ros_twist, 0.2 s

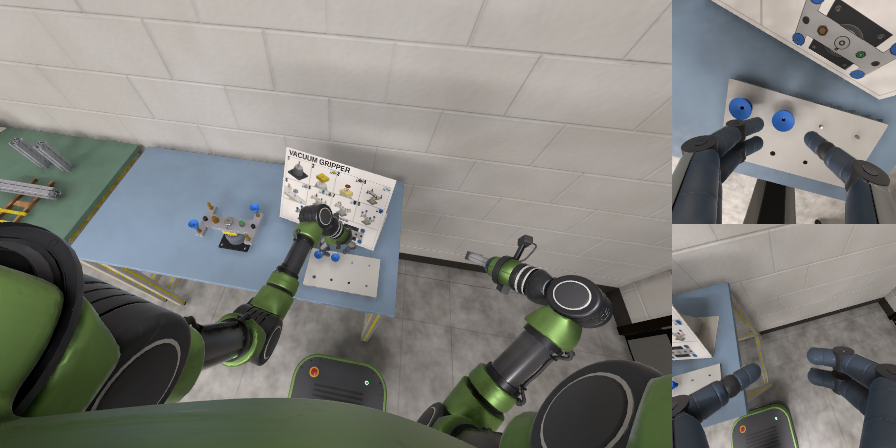R 443 -331 331, 59 -13 -80, -20 -98 1, 44, tips 0 -31 129, 12 30 131, -12 30 131. L 516 85 90, 0 5 -100, 18 -98 -5, 44, tips 0 31 145, 12 -30 147, -12 -30 146. Base. Camera 101 11 969, 51 9 -85, 18 -98 0

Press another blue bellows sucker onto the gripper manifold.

right_twist: {linear: {x: 0.000, y: 0.000, z: 0.000}, angular: {x: 0.00, y: 0.00, z: 0.00}}
right_gripper: {position: 0.044}
right_thumb: {thumb_x: 0.000, thumb_y: 0.000, thumb_z: 0.000}
right_index: {index_x: 0.000, index_y: 0.000, index_z: 0.000}
right_middle: {middle_x: 0.000, middle_y: 0.000, middle_z: 0.000}
left_twist: {linear: {x: -0.001, y: 0.000, z: -0.003}, angular: {x: -0.01, y: 0.01, z: -0.02}}
left_gripper: {position: 0.044}
left_thumb: {thumb_x: 0.000, thumb_y: 0.000, thumb_z: 0.000}
left_index: {index_x: 0.000, index_y: 0.000, index_z: 0.000}
left_middle: {middle_x: 0.000, middle_y: 0.000, middle_z: 0.000}
cmd_vel: {linear: {x: 0.000, y: 0.000}, angular: {z: 0.00}}
